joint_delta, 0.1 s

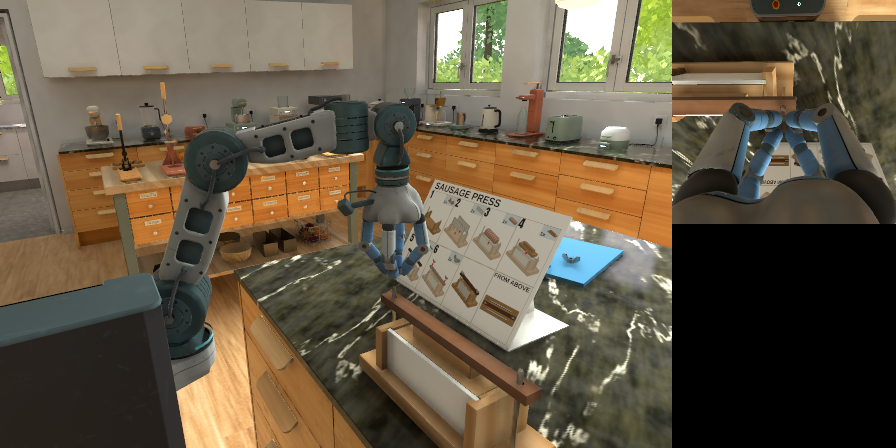R joints 71 39 14 75 -2 89 -62, -20 -529 211, -1 -3 -100, 69 -72 2, 14, tips 0 -17 156, 16 0 156, 0 16 156, -16 0 156. Torso joints 585. Base. Camera -642 -74 553, 84 -45 -32, -48 -88 -3

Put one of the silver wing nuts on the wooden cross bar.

R529465508513506498500486t500508496i483497491m501486492r516497491 B500500500
